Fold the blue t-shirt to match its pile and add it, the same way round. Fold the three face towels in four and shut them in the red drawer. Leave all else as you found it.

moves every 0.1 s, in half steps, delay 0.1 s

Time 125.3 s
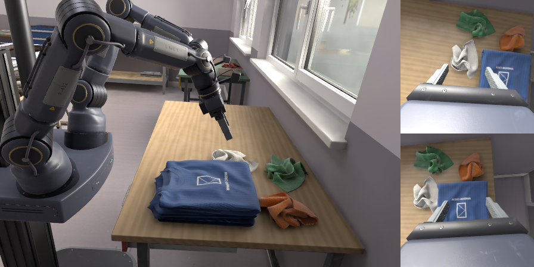C525 R526591445547588500500500400089e439516399 L526591511547588501500500400089e426511527

R503500509 B525541504
B526544505
B522538505
B516527503
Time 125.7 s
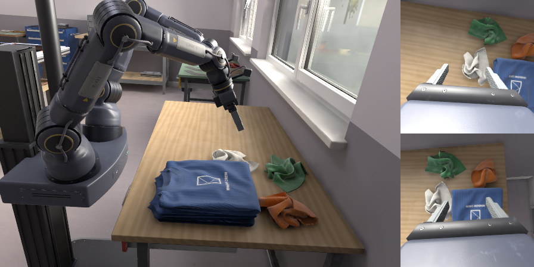C525 R538591466547588500502500400089e450516416 L537592531546589501502500400089e436511544

B508513501
L496496491
hold
hold
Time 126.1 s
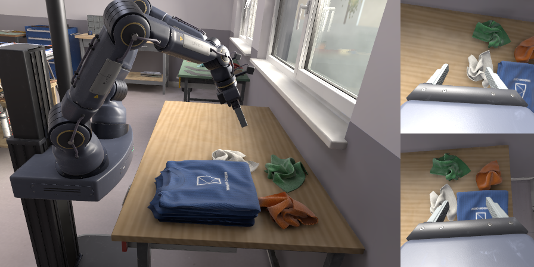C525 R540591470547588501502500400089e454516423 L538591535547588501502500400089e439511551

hold
hold
hold
hold
R504504487496494499500
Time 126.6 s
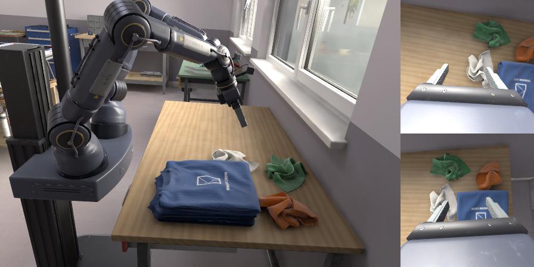C525 R540591471547588501502500400089e454516423 L539591536547588501502500400089e439511551

R511510472492486501495
R518516455490478500500
R524520445488472500490
R526522444484470499500
